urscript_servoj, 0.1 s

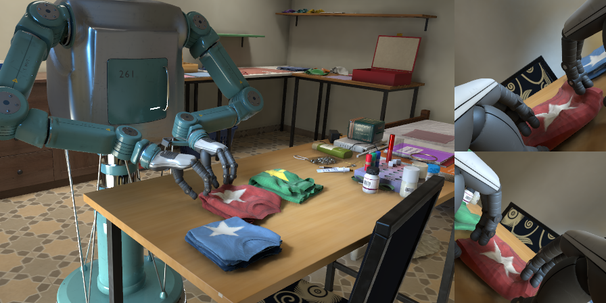R joints 52 37 -90 109 -28 -42 96, 473 -23 39, 37 37 -85, 79 36 50, 25, tips 15 27 125, 21 67 126, 4 67 125. L joints 42 29 -90 114 -34 -88 103, 447 72 38, 52 -9 -85, -85 -17 -50, 25, tips 15 -27 124, 21 -67 125, 4 -67 125. Torso joints 275. Base. Camera 1267 -648 440, -71 64 -28, 66 75 4
servoj([0.8993, 0.6537, -1.5739, 1.9037, -0.4816, -0.7372, 1.6720]) # right
rq_move(189) # right
set_thumb([0.015, 0.027, 0.125]) # right
set_index([0.021, 0.067, 0.126]) # right
set_middle([0.004, 0.067, 0.125]) # right
servoj([0.7365, 0.5021, -1.5682, 1.9968, -0.5952, -1.5416, 1.8039]) # left
rq_move(188) # left
set_thumb([0.015, -0.027, 0.124]) # left
set_index([0.021, -0.067, 0.125]) # left
set_middle([0.004, -0.067, 0.125]) # left
set_torso([0.275])
set_base([0.000, 0.000, 0.0000])

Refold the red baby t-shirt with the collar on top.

servoj([0.9451, 0.6496, -1.6046, 1.9174, -0.4169, -0.7629, 1.6499]) # right
rq_move(185) # right
set_thumb([0.015, 0.026, 0.125]) # right
set_middle([0.004, 0.068, 0.125]) # right
servoj([0.7627, 0.5132, -1.5691, 2.0204, -0.5369, -1.5403, 1.7853]) # left
rq_move(182) # left
set_thumb([0.015, -0.025, 0.124]) # left
set_index([0.021, -0.068, 0.125]) # left
set_middle([0.004, -0.069, 0.125]) # left
set_torso([0.278])
